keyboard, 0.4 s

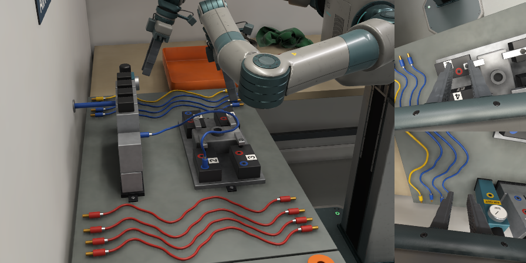R -163 576 1459, -36 93 -10, 15 -5 -99, 29. L 104 594 1317, 24 96 12, 1 12 -99, 32. Base. Camera 1583, 0 48 88, 100 0 0

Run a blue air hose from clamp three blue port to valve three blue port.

R> a83 f39 i1 l1 L> d8 f23 w84 k1 q2 l17
